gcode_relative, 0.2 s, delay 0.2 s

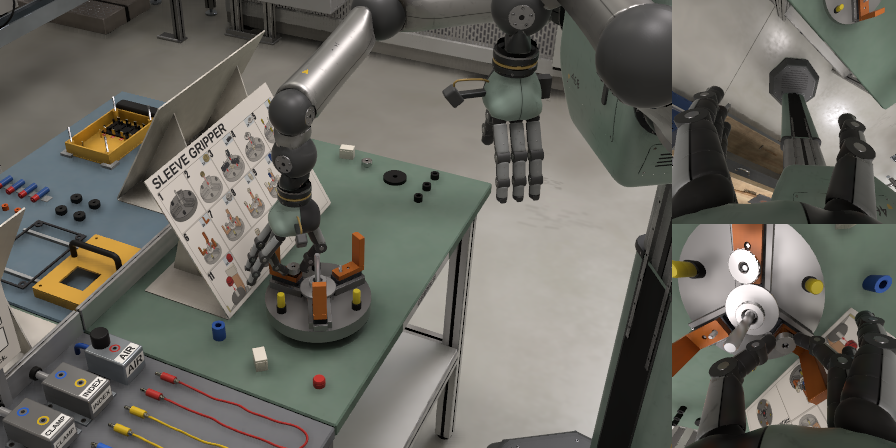R 597 -100 101, 3 2 -100, 99 11 4, 19, tips 0 -18 145, 23 84 142, 0 19 147, -23 79 145. L 311 132 439, 0 0 -100, 0 -100 0, 126, tips 0 76 145, 23 -74 147, 0 -74 147, -23 -74 147. Base. Camera 697 1175 1119, -11 -80 -59, -99 14 -1

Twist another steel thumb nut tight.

T1 G91 G1 X0.1 Y-0.7 Z0.1 A0.2 B0.0 C18.0 S21.7
T1 M100 (thumb) 0.0 -1.1 0.2
T1 M100 (index) 0.0 2.9 -2.6
T2 G91 G1 X0.1 Y-0.4 Z0.0
